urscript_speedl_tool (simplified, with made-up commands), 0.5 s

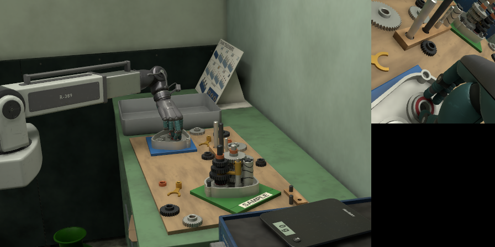R -65 633 1812, -1 100 3, 49 3 -87, 17, tips 16 31 121, 24 64 123, 6 63 121, -9 31 78, -18 32 70. Base. Camera 695, -1 31 95, 100 4 0

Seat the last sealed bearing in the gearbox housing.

speedl(in_tool([0.003, 0.002, -0.028, -0.01, 0.01, 0.00]), a=5)
rq_move(208)
set_thumb([0.000, 0.000, 0.000])
set_index([0.000, 0.000, 0.000])
set_middle([0.000, 0.000, 0.000])
set_ring([0.000, 0.000, 0.000])
set_little([0.000, 0.000, 0.000])
set_base([0.000, 0.000, 0.000])
